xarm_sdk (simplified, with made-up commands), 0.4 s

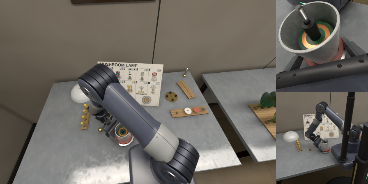R 250 206 35, -52 -61 -60, -76 64 0, 102. Base. Head -7 53. Camera 15 146 750, 60 -7 -80, -12 -99 0
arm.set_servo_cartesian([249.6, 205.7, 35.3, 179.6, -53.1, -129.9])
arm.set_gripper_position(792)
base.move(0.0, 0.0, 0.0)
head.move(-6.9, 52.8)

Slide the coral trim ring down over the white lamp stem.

arm.set_servo_cartesian([250.2, 206.1, 33.1, 179.6, -53.0, -129.8])
arm.set_gripper_position(719)
base.move(0.1, 0.0, 0.0)
